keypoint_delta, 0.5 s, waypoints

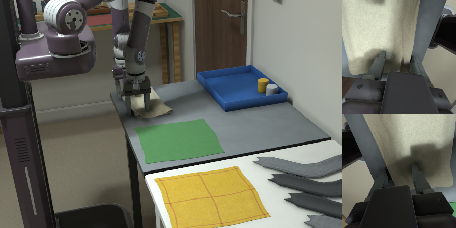R -158 752 1614, -3 100 7, 97 1 25, 58. L -207 752 1757, 2 100 -8, -97 0 -26, 59. Base. Camera 766, -2 43 90, 100 5 0

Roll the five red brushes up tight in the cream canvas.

R509502502514499505482499496 L508502503517499503482499494 B500500500
